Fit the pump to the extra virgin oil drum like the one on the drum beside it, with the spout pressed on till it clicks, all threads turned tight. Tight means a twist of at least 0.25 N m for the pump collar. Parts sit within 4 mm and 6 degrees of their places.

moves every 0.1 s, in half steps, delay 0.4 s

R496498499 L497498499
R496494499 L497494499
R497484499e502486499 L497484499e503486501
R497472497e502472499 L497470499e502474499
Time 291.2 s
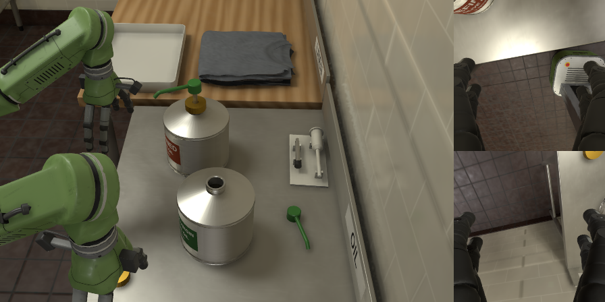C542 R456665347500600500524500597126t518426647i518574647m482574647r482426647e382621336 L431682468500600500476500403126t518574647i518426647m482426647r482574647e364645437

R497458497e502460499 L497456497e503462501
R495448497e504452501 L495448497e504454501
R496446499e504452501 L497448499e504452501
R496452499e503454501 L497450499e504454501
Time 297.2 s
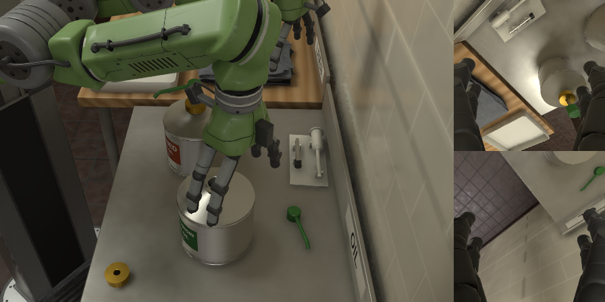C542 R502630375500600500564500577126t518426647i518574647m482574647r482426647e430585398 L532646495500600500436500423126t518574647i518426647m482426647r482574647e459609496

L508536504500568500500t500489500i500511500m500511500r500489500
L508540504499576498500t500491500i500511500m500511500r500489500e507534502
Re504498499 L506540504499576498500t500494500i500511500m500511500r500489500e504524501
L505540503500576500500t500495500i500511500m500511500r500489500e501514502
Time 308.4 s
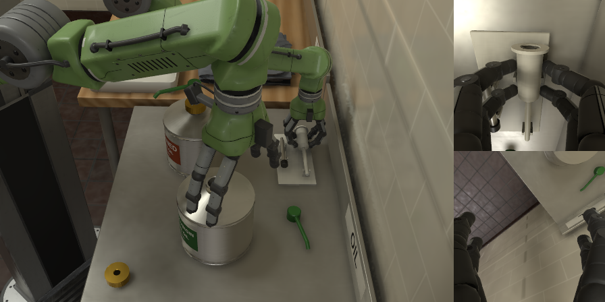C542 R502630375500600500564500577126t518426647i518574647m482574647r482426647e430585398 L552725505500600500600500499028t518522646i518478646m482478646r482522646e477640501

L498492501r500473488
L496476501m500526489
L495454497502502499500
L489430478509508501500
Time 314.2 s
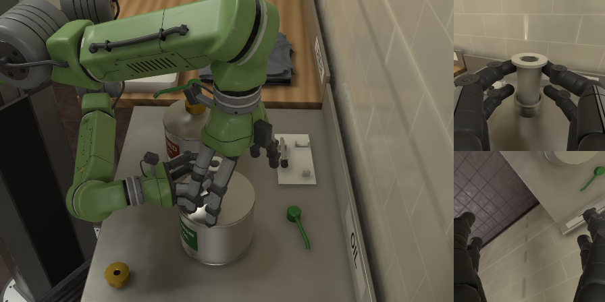C542 R502630375500600500564500577126t518426647i518574647m482574647r482426647e430585398 L492680428595500530530501405023t518519645i518480646m482471647r482529647e424658483

hold
hold
hold
hold
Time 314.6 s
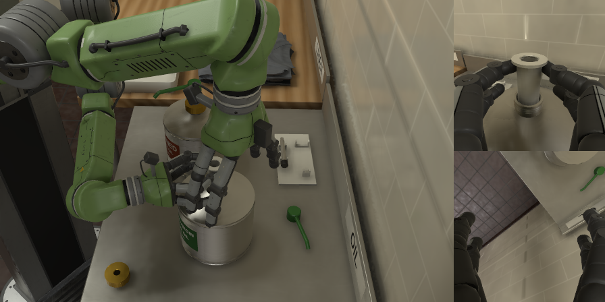C542 R502630375500600500564500577126t518426647i518574647m482574647r482426647e430585398 L492680428595500530530501405023t518519645i518480646m482457648r482543649e424658483

hold
hold
L499500503
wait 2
L498498501
hold
L498504501
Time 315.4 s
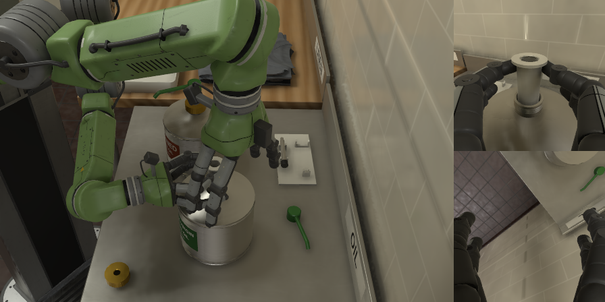C542 R502630375500600500564500577126t518426647i518574647m482574647r482426647e430585398 L492680428595500530530501405023t518519645i518480646m482448648r482551648e424658483

L498516501
L498524501
L498524501
L498520501
L498514501
L498508501
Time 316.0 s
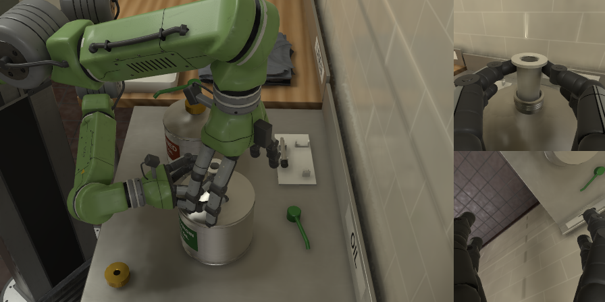C542 R502630375500600500564500577126t518426647i518574647m482574647r482426647e430585398 L492683428595500530530501405023t518519645i518480646m482448648r482551648e424658482

hold
hold
hold
L498500501t500491496i500514495m500494499r500506499
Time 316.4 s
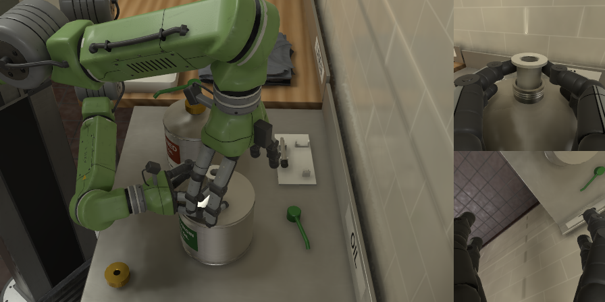C542 R502630375500600500564500577126t518426647i518574647m482574647r482426647e430585398 L492687428595500530530501405023t518519645i518480646m482448648r482551648e425658481

L498502501t499500500i500501500m500501500r500501500
L496500501t500501500i500499500m500499500
L494494502t500501500i500498500r500499501
L489488499t501501500i500498500m500498501r500501501
L482484496t500502500i500498500m500497501r500503501
L470474493t500515500i500486500m500490500r500510499
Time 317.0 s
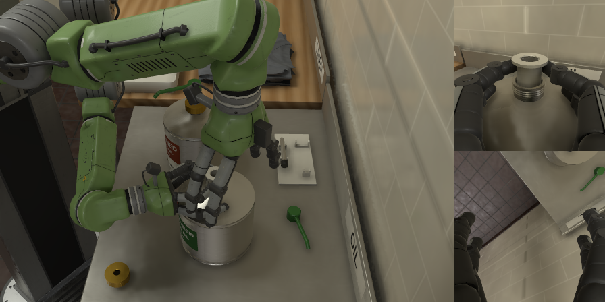C542 R502630375500600500564500577126t518426647i518574647m482574647r482426647e430585398 L492687428595500530530501405024t518520646i518480646m482446648r482554648e425658480

L461466490t500529500i500471500m500484499r500516499
L463468489499498498500t500530500i500470499m500486498r500515498
L470474491t500516500i500482500m500492498r500509498
L482484496t500504500i500495500m500499499r500501499
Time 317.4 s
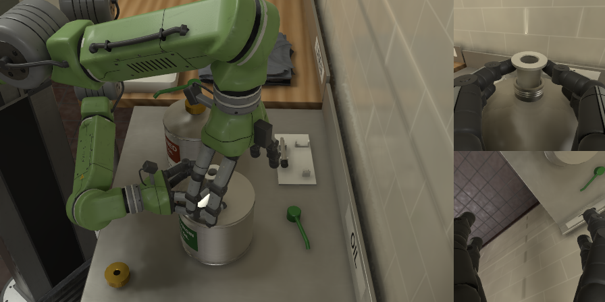C542 R502630375500600500564500577126t518426647i518574647m482574647r482426647e430585398 L490686428596500530530501404029t518522646i518477646m482445649r482554649e424658481

L494494500500500500500m500502499r500498499
Lm500503499r500497499
Li500501500m500504499r500497499
Lm500504500r500496500
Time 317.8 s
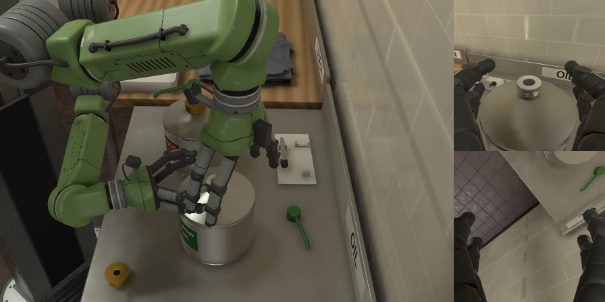C542 R502630375500600500564500577126t518426647i518574647m482574647r482426647e430585398 L483679425595499530530500405088t518552646i518448646m482430647r482570648e423657480

Lm500504500r500496500
Lm500504500r500496500
Lm500504500r500495500
Lm500504500r500495500
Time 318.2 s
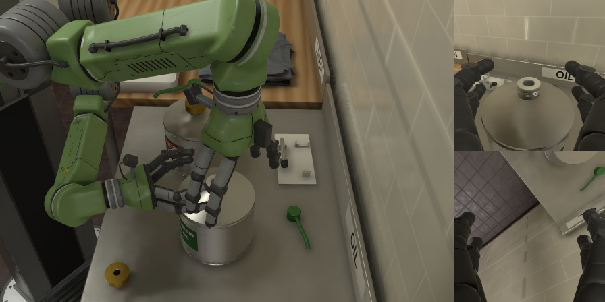C542 R502630375500600500564500577126t518426647i518574647m482574647r482426647e430585398 L482679425595500530530500405086t518551646i518449647m482433646r482567647e423657480

Lm500504500r500495500
Lm500505500r500496500
Lm500505500r500496500
Lm500505500r500495500
Lm500505500r500495500
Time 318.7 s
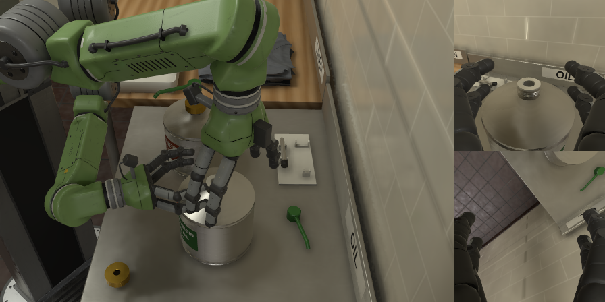C542 R502630375500600500564500577126t518426647i518574647m482574647r482426647e430585398 L482679425595499530530500405085t518551646i518449647m482440646r482560647e423657480

Lm500505500r500495500
Lt500502500i500501500m500501500r500499500
L509494510499496504500t500497500i500506500m500505500r500495500
L526486523499490509500t500491500i500512500m500510500r500490500
L549482541498480520500t500489500i500512500m500513500r500488500
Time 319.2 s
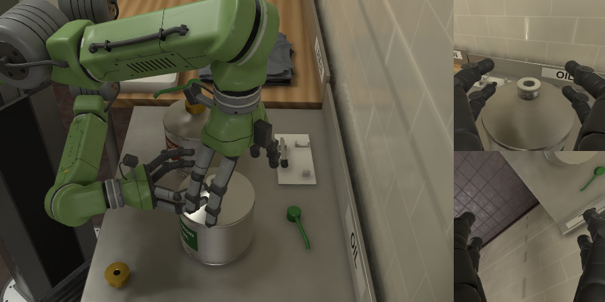C542 R502630375500600500564500577126t518426647i518574647m482574647r482426647e430585398 L482679425595499530530500405085t518551646i518449647m482447646r482553646e423657480

L572482558497468530500t500491500i500512500m500513500r500488500
L580486564493460536500t500494500i500512500m500512500r500488500
L576494564492458539500t500496500i500512500m500512500r500488500
L568498560487460538500t500492500i500512500m500512500r500488500
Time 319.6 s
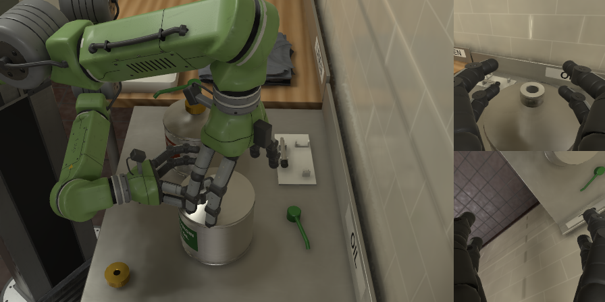C542 R502630375500600500564500577126t518426647i518574647m482574647r482426647e430585398 L486677428594504535535502406073t518546646i518457647m482454646r482546646e423657481

L566502558485460537500t500488500i500511500m500512500r500488500
L561506558480460536500t500488500i500505500m500506500r500490500
L557510557478460535500t500488500i500504500m500505500r500495500
L555512558475460533500t500495500m500503500r500497500
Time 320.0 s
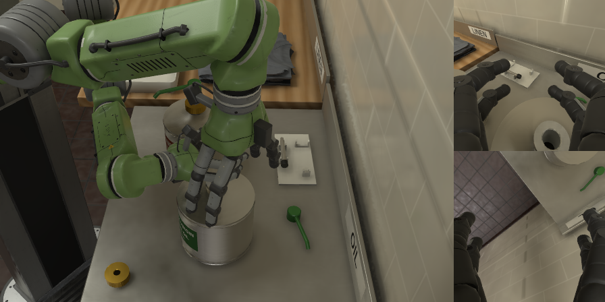C542 R502630375500600500564500577126t518426647i518574647m482574647r482426647e430585398 L502676442576529558558509419051t518538646i518470647m482468646r482532647e428656480

L553516558472460530500i500501500m500501500r500499500
L551520559467462528500t500495499i500510498m500509498r500490498
L548524558466462524500t500499500i500501500m500501500r500499500
R496498501 L545528561463462523500t500492498i500511497m500511497r500490497
